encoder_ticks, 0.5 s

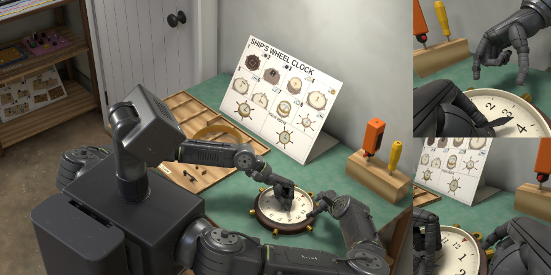R joints 71 57 -90 89 109 -26 17, 573 -187 859, -12 63 -77, 99 16 -2, 41, tips 13 3 104, 13 76 105, 5 37 63, -8 34 56, -18 33 50. L joints 63 15 -80 72 84 -36 19, 551 -114 832, -28 -46 -84, -80 60 -6, 0, tips 14 -35 104, 14 -41 105, 5 -38 53, -9 -36 47, -18 -35 43. Torso joints 680. Base. Camera -530 -652 2054, 61 48 -63, 61 -79 -1
2854,2700,1020,3066,3292,1749,2245,41,13,3,104,13,76,105,5,37,63,-8,34,56,-18,33,50,2769,2214,1139,2864,3003,1635,2264,0,14,-35,104,14,-41,105,5,-38,53,-9,-36,47,-18,-35,43,680,0,0,2048

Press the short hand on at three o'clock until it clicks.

2802,2685,1065,3010,3421,1729,2078,41,13,3,104,13,75,105,5,37,63,-8,34,56,-17,33,49,2768,2213,1139,2861,3003,1636,2262,0,15,-55,94,19,-18,92,5,-38,53,-9,-36,47,-18,-34,44,680,0,0,2048
